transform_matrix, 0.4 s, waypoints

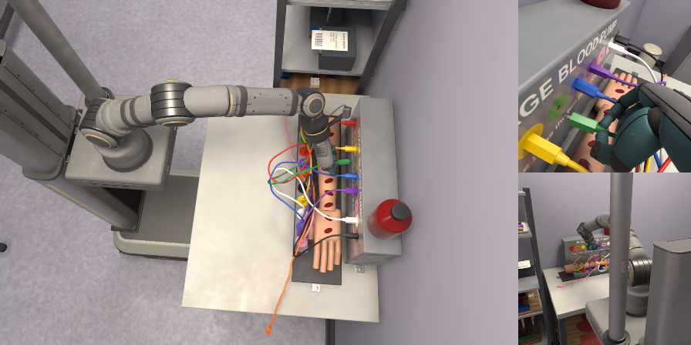R 661 -23 967, 47 14 -87, -1 -99 -16, 0, tips 13 32 91, 16 46 92, 6 38 53. Base. Camera 489 -413 1901, -3 35 -94, 100 8 -1
matrix: 0.883 -0.010 0.469 0.661 -0.083 -0.987 0.135 -0.023 0.462 -0.158 -0.873 0.967; gripper: 0.000; thumb: 0.013 0.032 0.091; index: 0.016 0.046 0.092; middle: 0.006 0.038 0.053
base: 0.000 0.000 0.000

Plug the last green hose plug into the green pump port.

matrix: 0.881 -0.078 0.467 0.667 -0.102 -0.994 0.026 -0.025 0.462 -0.070 -0.884 0.969; thumb: 0.015 0.038 0.088; index: 0.017 0.041 0.089
